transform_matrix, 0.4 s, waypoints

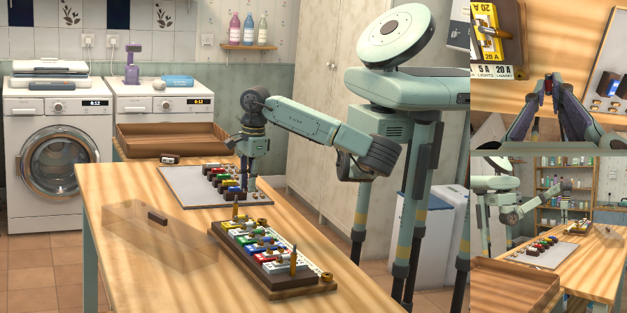R 623 117 115, 0 0 -100, 14 -99 0, 12. Base. Camera 1213 1740 708, -30 -91 -28, -95 30 6
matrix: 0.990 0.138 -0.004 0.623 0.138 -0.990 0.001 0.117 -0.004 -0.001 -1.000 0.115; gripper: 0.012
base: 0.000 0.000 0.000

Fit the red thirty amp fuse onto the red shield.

matrix: 0.992 0.129 -0.002 0.643 0.129 -0.992 0.001 0.267 -0.002 -0.001 -1.000 0.127; gripper: 0.006
